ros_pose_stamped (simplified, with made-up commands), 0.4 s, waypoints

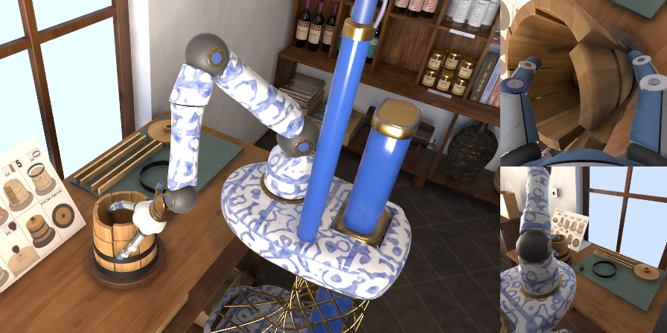R 368 309 128, 63 0 -78, -78 0 -63, 138, tips 0 -75 148, 71 32 147, -71 33 146. Base. Camera -247 978 1049, 32 -73 -61, -88 -47 10
pose: {position: {x: 0.3681, y: 0.3085, z: 0.1282}, orientation: {x: -0.666, y: 0.667, z: -0.234, w: 0.237}}
gripper: {position: 0.1380}
thumb: {thumb_x: 0.0000, thumb_y: -0.0754, thumb_z: 0.1479}
index: {index_x: 0.0705, index_y: 0.0320, index_z: 0.1466}
middle: {middle_x: -0.0710, middle_y: 0.0326, middle_z: 0.1464}
base: {forward: 0.0000, left: 0.0000, turn_left: 0.000}

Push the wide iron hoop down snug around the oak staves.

pose: {position: {x: 0.3720, y: 0.3084, z: 0.1242}, orientation: {x: -0.662, y: 0.667, z: -0.243, w: 0.241}}
gripper: {position: 0.1410}
thumb: {thumb_x: 0.0000, thumb_y: -0.0778, thumb_z: 0.1461}
index: {index_x: 0.0669, index_y: 0.0426, index_z: 0.1463}
middle: {middle_x: -0.0661, middle_y: 0.0426, middle_z: 0.1469}
